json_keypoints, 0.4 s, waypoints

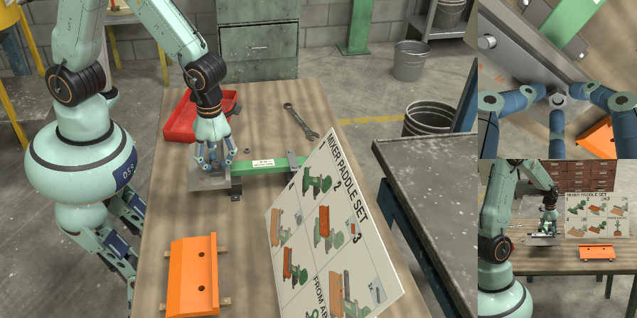R 391 -99 123, 0 1 -100, 50 -86 0, 29, tips 0 -23 147, 20 11 147, -20 11 147. Base. Camera 683 -880 783, -22 75 -62, 97 24 -4
{"arm": {"points": [391.1, -99.7, 243.1, 379.0, -77.6, 123.2, 403.8, -120.3, 123.0], "thumb": [0.0, -22.7, 146.6], "index": [19.7, 11.3, 146.6], "middle": [-19.8, 10.9, 146.7]}, "base": [0.0, 0.0, 0.000]}

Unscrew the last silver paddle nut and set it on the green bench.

{"arm": {"points": [390.8, -100.5, 243.1, 399.4, -75.4, 123.5, 383.8, -122.7, 122.8], "thumb": [0.0, -22.8, 146.6], "index": [19.9, 11.5, 146.7], "middle": [-20.4, 11.7, 146.8]}}
